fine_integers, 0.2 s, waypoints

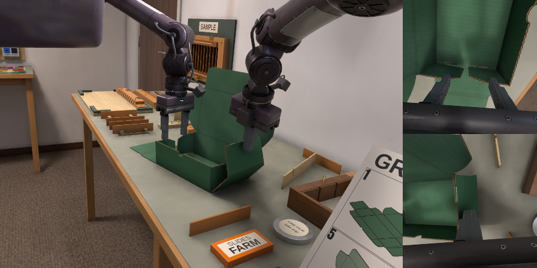R 478 -166 129, 20 20 -96, 2 -98 -20, 0. L 477 106 84, 0 0 -100, -100 -2 0, 66. Base. Camera -148 -599 394, 69 65 -31, 70 -71 7
47835,-16639,12858,-29275,62,-2920,0,47697,10573,8412,-22449,21967,-40,6561,0,0,0

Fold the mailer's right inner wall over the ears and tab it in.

48123,-15792,13058,-29417,94,-3035,0,47592,10713,8005,-22445,21954,-41,6563,10,-37,0
